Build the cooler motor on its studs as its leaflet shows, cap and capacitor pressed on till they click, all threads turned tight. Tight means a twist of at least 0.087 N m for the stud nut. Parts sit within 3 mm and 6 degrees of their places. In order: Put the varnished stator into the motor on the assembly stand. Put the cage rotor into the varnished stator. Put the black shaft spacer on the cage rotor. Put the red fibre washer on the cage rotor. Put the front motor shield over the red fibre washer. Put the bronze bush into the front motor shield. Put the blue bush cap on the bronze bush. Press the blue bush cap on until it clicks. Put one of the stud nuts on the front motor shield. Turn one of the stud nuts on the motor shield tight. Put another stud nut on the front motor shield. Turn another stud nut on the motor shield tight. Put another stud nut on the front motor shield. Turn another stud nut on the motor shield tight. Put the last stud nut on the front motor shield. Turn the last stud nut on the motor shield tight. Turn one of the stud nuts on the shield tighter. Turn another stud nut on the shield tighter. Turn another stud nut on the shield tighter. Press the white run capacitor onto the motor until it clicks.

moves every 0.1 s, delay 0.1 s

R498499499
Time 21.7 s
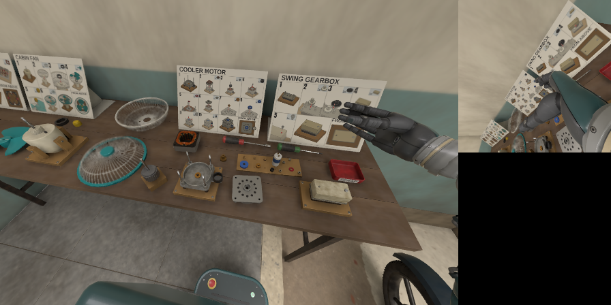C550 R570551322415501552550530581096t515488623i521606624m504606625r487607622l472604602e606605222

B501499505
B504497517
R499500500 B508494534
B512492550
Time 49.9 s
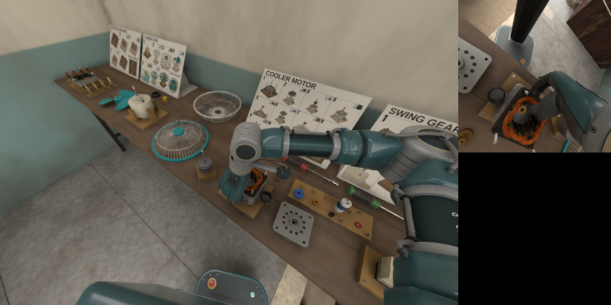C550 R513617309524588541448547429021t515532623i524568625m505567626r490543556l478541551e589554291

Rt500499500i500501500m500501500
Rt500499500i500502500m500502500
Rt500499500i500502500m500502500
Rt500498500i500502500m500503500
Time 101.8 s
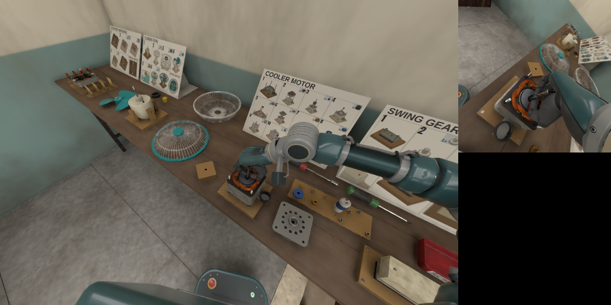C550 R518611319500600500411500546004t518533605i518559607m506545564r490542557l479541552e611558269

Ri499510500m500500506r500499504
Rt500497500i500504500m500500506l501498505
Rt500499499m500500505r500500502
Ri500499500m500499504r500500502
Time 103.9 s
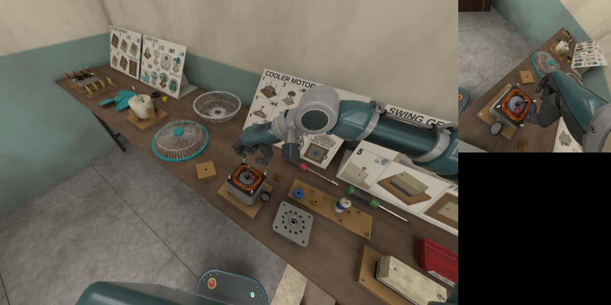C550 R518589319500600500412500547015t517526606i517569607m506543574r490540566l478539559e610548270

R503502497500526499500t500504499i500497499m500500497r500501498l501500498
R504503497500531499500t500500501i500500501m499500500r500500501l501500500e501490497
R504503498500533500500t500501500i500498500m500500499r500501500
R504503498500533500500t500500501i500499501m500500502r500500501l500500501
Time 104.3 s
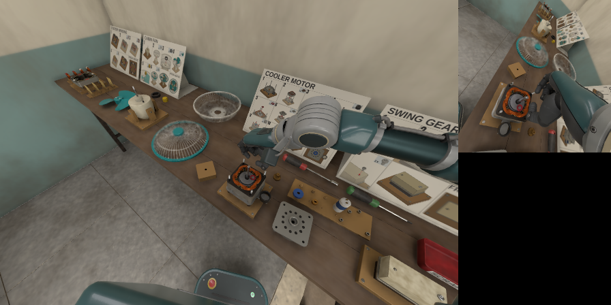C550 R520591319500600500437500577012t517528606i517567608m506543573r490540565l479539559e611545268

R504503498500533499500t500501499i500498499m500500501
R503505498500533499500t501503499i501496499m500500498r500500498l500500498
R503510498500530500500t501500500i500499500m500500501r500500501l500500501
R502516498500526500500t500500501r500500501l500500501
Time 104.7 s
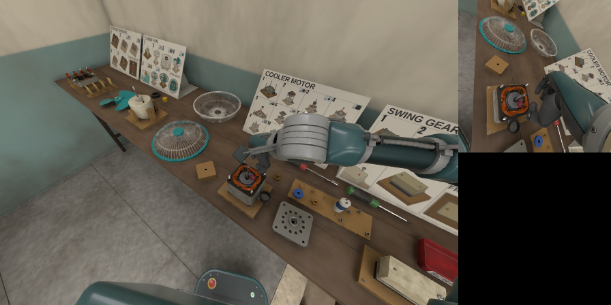C550 R522593318500600500480500598009t517530606i518564607m506543572r490540565l479539558e608544272

R501525498500516499500e491510512
R499532499i500501500e497515506
R499531499e499517502
R499524499e500514501
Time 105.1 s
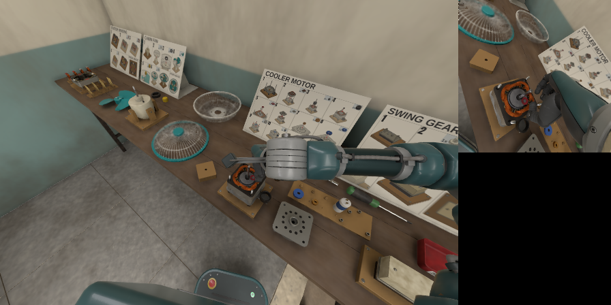C550 R523604318500600500499500600010t517529607i518565608m506543575r490540566l478539560e605548277

R499515499
R498508499
hold
hold
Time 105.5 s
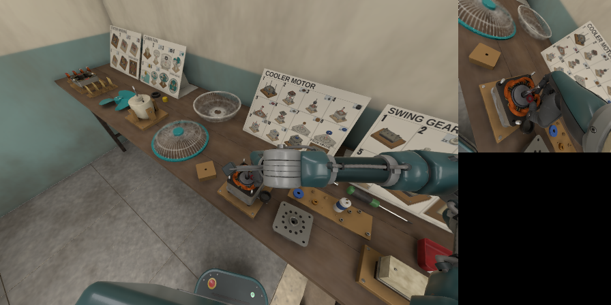C550 R523610318500600500498500600010t517529607i518565608m506543575r490540566l478539560e604552278

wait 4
R498501500
R497503501
R497505501
R498506500
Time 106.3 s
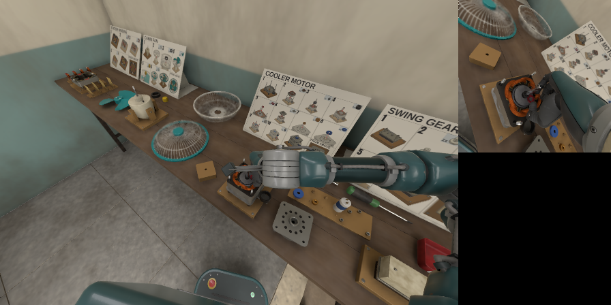C550 R523610318500600500498500600010t517529607i518565608m506543575r490540566l478539560e604553278

R499505500
R499505499
R499505499
R499504499
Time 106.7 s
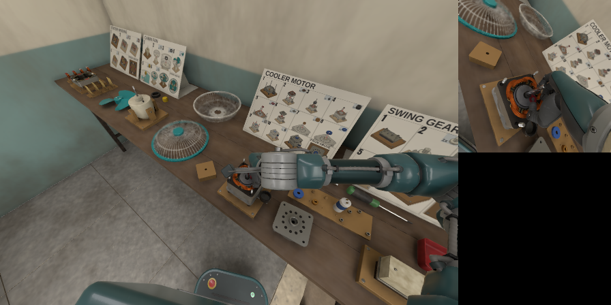C550 R522612318500600500498500600010t517529606i518565608m506543575r490540566l478539560e604554278

R499504499
Rt501499501
Rt501498501
hold
hold
Rt501498502
Ri499500501
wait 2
Rt500504501i500495501
hold
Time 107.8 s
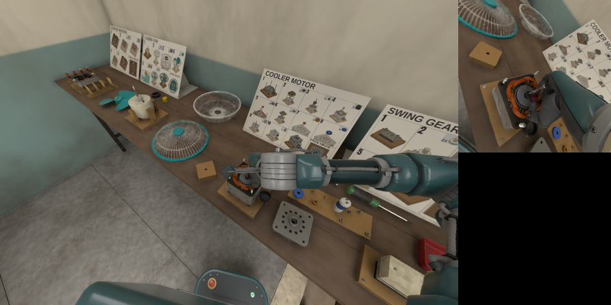C550 R522613319500600501498500600009t517529606i518564608m506543575r490540566l478539560e604554279

hold
R500504499t500502500i501494499
R500504498499500500500t500502500
Rt500502500i501494500
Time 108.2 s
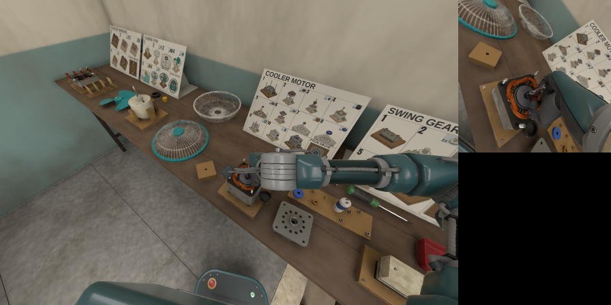C550 R522613319500600501498499600002t517534606i518560608m506543575r490540566l478539560e604554279

Rt500503500
Rt500503500i500495500
Ri500494499
Rt500503500i500496500
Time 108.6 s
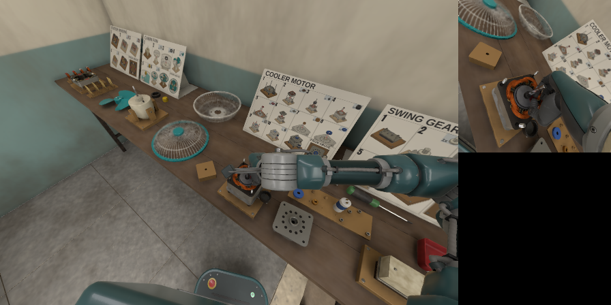C550 R522613319500600501498499600000t517537607i519554608m506543575r490540566l478539560e604555278

Ri500498500
Rt500503501
Rt500504500
Rt500500499
Rt500502498i501496498m500501498r500500499l501500499
Rt500503498i501495497m500500497r500500497l501500497
Rm500500497
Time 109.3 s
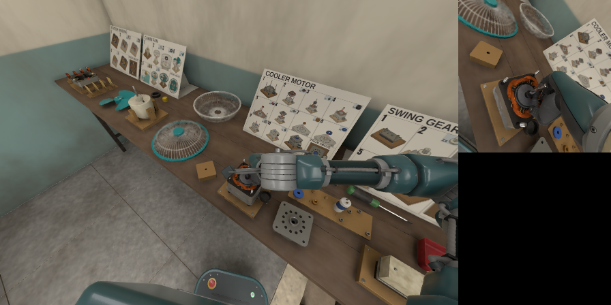C550 R522613318500600500498500600000t518540606i519551608m506544573r490540566l479539559e604555278

Rm500500497r500500497l501500497
Rm500500497r500500497l500500498
Rm500500497l500500498
Rm500500497r500500497l500500498
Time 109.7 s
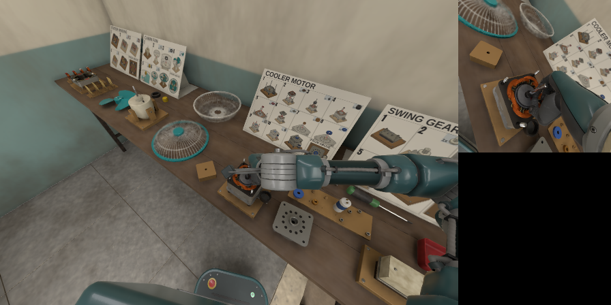C550 R522613318500600500498500600000t518540606i519551608m506544570r490540562l479539556e604555278

Rm500500497l500501498
Rm500500497r500501498l500501498
Rr500501498
Rm500501498l500501499
Rr500501499l500501499
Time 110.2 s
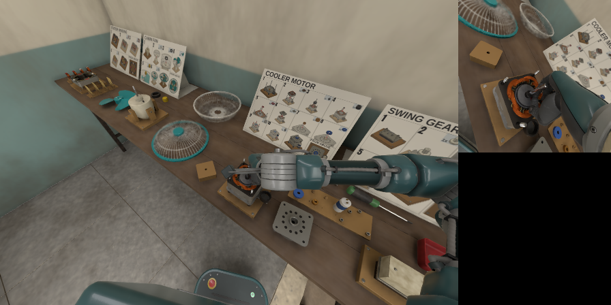C550 R522613318500600500498500600000t518540606i519551608m507544565r490541558l478540553e604555278

hold
Rr499501499
R499501499
R498501499
R498499499
R498496499
R499487499
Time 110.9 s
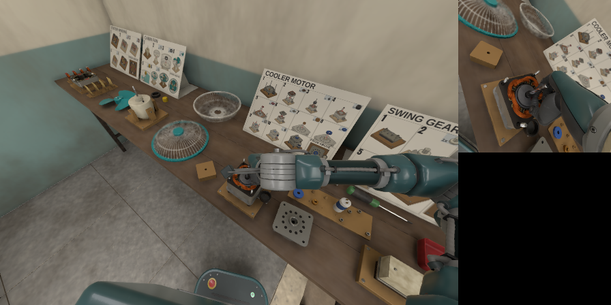C550 R522613318500600500498500600000t517540606i519551608m507545564r489542557l478541552e603555279

R499475499
R499466500
R499462500e502475497
R496463499t501502499i501497499e497474500
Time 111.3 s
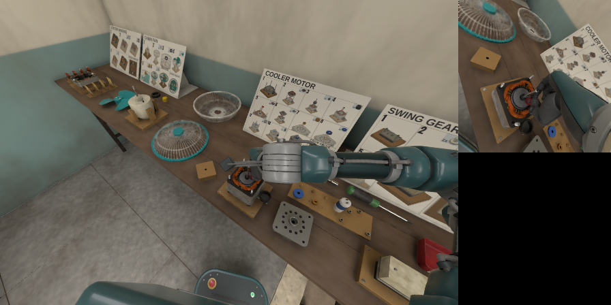C550 R522604318500600500499500600000t517540606i519551608m507545564r489542557l478541552e604550278

R490468498m500500502r500500501l501499501
R487477499r500500502l501499502
R489487499t500502499m500499503r500500502
R493494499i500498498r500500502
